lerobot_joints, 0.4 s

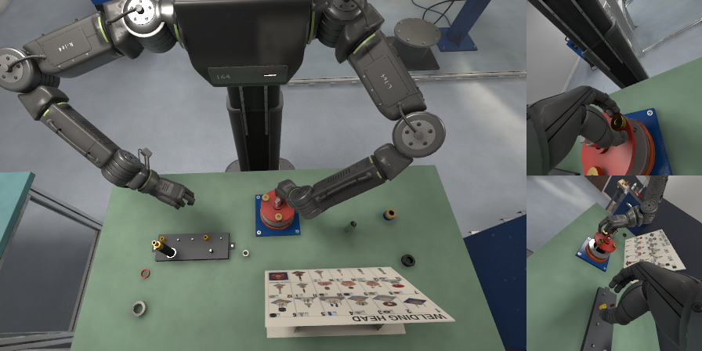R joints 61 77 -99 122 89 -31 -42, 342 -220 205, 0 0 -100, 26 97 0, 37, tips 12 15 105, 20 64 105, 5 64 106, -9 34 55, -18 33 50. L joints 71 33 -121 98 110 -54 -104, 307 111 115, 1 1 -100, 89 45 1, 31, tips 13 -18 104, 20 -62 105, 5 -62 105, -9 -34 55, -18 -33 50. Torso joints 857. Base. Camera 651 36 936, -46 -1 -89, 2 100 -2
{"right_j1.pos": 61.1, "right_j2.pos": 77.1, "right_j3.pos": -99.3, "right_j4.pos": 122.4, "right_j5.pos": 88.7, "right_j6.pos": -30.7, "right_j7.pos": -41.6, "right_grip.pos": 45, "right_thumb_x.pos": 12.4, "right_thumb_y.pos": 14.5, "right_thumb_z.pos": 104.6, "right_index_x.pos": 19.6, "right_index_y.pos": 63.6, "right_index_z.pos": 105.2, "right_middle_x.pos": 5.1, "right_middle_y.pos": 63.8, "right_middle_z.pos": 105.5, "right_ring_x.pos": -8.6, "right_ring_y.pos": 34.3, "right_ring_z.pos": 55.1, "right_little_x.pos": -18.1, "right_little_y.pos": 32.8, "right_little_z.pos": 49.9, "left_j1.pos": 71.2, "left_j2.pos": 33.4, "left_j3.pos": -120.6, "left_j4.pos": 97.6, "left_j5.pos": 109.7, "left_j6.pos": -53.8, "left_j7.pos": -103.6, "left_grip.pos": 39, "left_thumb_x.pos": 12.7, "left_thumb_y.pos": -18.3, "left_thumb_z.pos": 104.3, "left_index_x.pos": 19.9, "left_index_y.pos": -61.8, "left_index_z.pos": 105.1, "left_middle_x.pos": 5.5, "left_middle_y.pos": -62.5, "left_middle_z.pos": 104.6, "left_ring_x.pos": -8.6, "left_ring_y.pos": -33.7, "left_ring_z.pos": 55.5, "left_little_x.pos": -17.8, "left_little_y.pos": -32.9, "left_little_z.pos": 49.6, "t1.pos": 857.2, "forward.pos": 0.0, "left.pos": 0.0, "turn_left.pos": 0.0}

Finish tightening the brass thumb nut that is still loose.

{"right_j1.pos": 61.1, "right_j2.pos": 76.9, "right_j3.pos": -99.3, "right_j4.pos": 122.2, "right_j5.pos": 88.8, "right_j6.pos": -30.7, "right_j7.pos": -41.6, "right_grip.pos": 46, "right_thumb_x.pos": 12.5, "right_thumb_y.pos": 14.4, "right_thumb_z.pos": 104.6, "right_index_x.pos": 19.6, "right_index_y.pos": 63.7, "right_index_z.pos": 105.1, "right_middle_x.pos": 5.2, "right_middle_y.pos": 63.2, "right_middle_z.pos": 105.3, "right_ring_x.pos": -8.6, "right_ring_y.pos": 34.3, "right_ring_z.pos": 54.5, "right_little_x.pos": -17.8, "right_little_y.pos": 32.8, "right_little_z.pos": 49.8, "left_j1.pos": 70.0, "left_j2.pos": 38.4, "left_j3.pos": -118.6, "left_j4.pos": 97.3, "left_j5.pos": 111.6, "left_j6.pos": -49.8, "left_j7.pos": -100.0, "left_grip.pos": 41, "left_thumb_x.pos": 12.7, "left_thumb_y.pos": -16.2, "left_thumb_z.pos": 104.2, "left_index_x.pos": 20.0, "left_index_y.pos": -61.7, "left_index_z.pos": 104.9, "left_middle_x.pos": 5.7, "left_middle_y.pos": -62.5, "left_middle_z.pos": 104.9, "left_ring_x.pos": -8.1, "left_ring_y.pos": -33.7, "left_ring_z.pos": 56.2, "left_little_x.pos": -17.6, "left_little_y.pos": -32.9, "left_little_z.pos": 49.5, "t1.pos": 857.5, "forward.pos": 0.0, "left.pos": 0.0, "turn_left.pos": 0.0}
